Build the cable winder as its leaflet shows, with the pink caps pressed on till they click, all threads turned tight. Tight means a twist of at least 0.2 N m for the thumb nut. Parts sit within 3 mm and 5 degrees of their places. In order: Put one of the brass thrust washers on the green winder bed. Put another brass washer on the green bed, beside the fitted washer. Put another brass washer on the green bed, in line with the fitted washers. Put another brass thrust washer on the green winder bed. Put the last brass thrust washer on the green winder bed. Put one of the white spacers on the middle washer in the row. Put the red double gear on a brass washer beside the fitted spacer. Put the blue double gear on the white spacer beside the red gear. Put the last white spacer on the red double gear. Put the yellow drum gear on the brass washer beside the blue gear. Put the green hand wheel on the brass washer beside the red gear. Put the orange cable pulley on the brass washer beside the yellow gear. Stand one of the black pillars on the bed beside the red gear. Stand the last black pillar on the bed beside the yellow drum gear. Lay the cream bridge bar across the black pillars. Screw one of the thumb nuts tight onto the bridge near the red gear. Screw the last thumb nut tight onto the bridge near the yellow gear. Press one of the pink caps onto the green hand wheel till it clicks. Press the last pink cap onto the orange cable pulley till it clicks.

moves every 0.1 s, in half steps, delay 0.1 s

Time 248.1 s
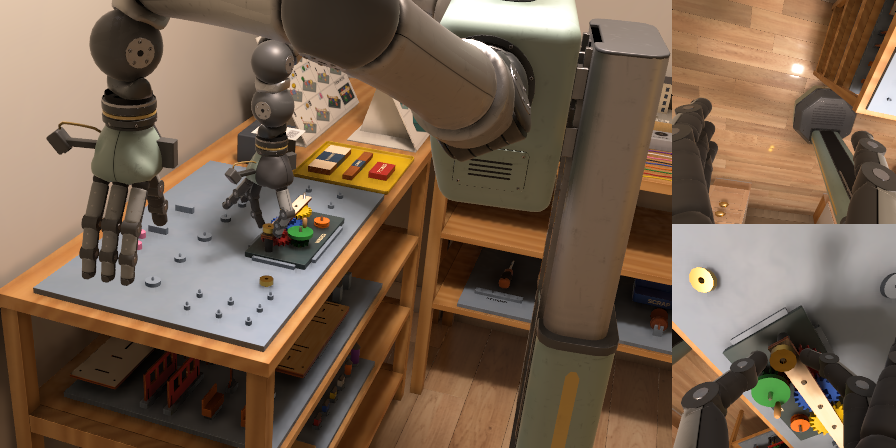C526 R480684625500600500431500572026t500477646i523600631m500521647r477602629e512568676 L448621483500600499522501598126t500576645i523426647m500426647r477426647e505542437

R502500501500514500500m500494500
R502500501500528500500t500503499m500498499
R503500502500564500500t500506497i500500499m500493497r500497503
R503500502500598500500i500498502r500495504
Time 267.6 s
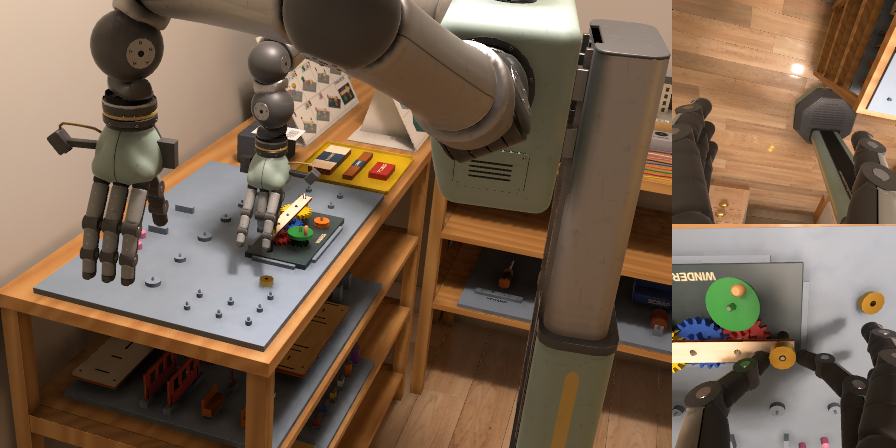C526 R480684624500600500494500400026t500476645i523580644m500520646r477590640e516582681 L448621483500600499522501598126t500576645i523426647m500426647r477426647e505542437

R502496501500384500500t500498500i500514492r500507495e495482497
R503500502500386500500i500513491r500504497
R503500502500384500500i500511492r500504497
R504502500501384498500t500501500i500509493r500504496e490486490
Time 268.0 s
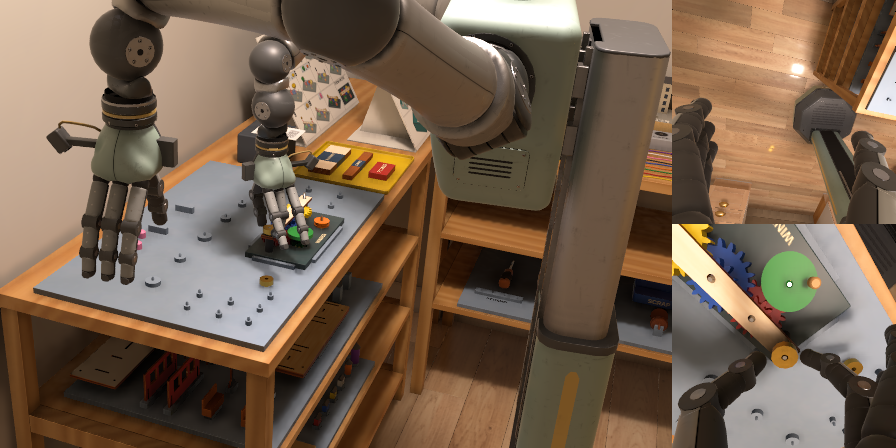C526 R481684625500600500572500430032t500474645i523597634m500523646r477596635e515578681 L448621483500600499522501598126t500576645i523426647m500426647r477426647e505541437

R503498499499384497500r500504496
R500498500499382497500i500503497r500504497
R502500501499394497500r500503498e487484486
R503500502498434499500
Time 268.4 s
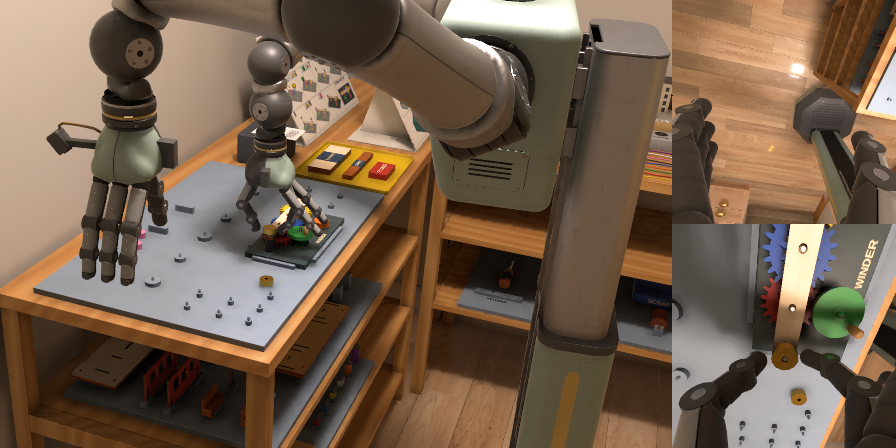C526 R481684624502600501600498499031t500474645i523602630m500523646r477597634e513576679 L448621483500600499522501598126t500576645i523426647m500426647r477426647e505541437

R502498501500476500500r500504496
Rr500504496
hold
Rt500501500m500499500
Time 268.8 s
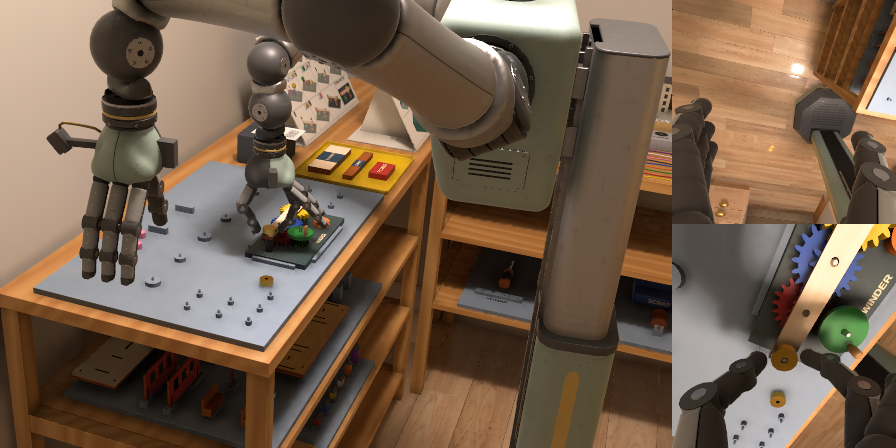C526 R481684625502600501598498518031t500475645i523602629m500523646r477601630e512574678 L448621483500600499522501598126t500576645i523426647m500426647r477426647e505541437

R503500499t500505500m500496500
R504500500
hold
Rt500505500m500496500
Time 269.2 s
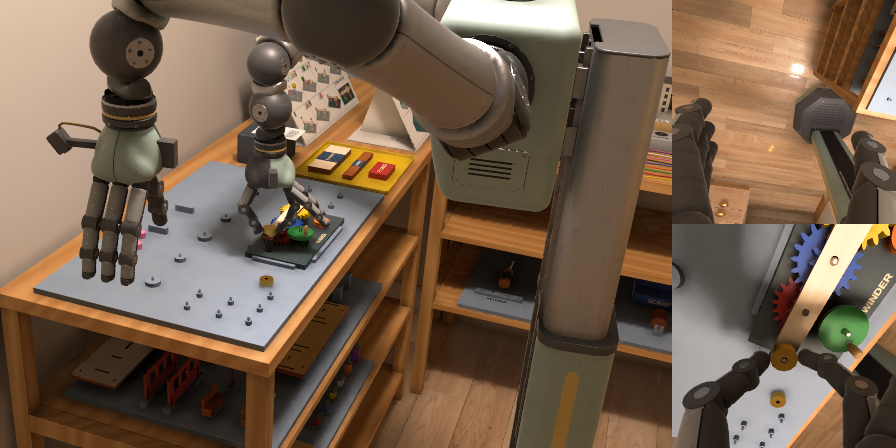C526 R481685624502600501598498518023t500479645i523602629m500520646r477602629e512574678 L448621483500600499522501598126t500576645i523426647m500426647r477426647e505541437

Rt500499500
Rt500504499m500495499
Rt500512495i500498502m500482493r500497503
Rt500522491i500495504m500470485r500494505
Rt500524489i500494505m500467482r500494505
Rt500524489i500494505r500494505
Ri500494505m500467483r500494505
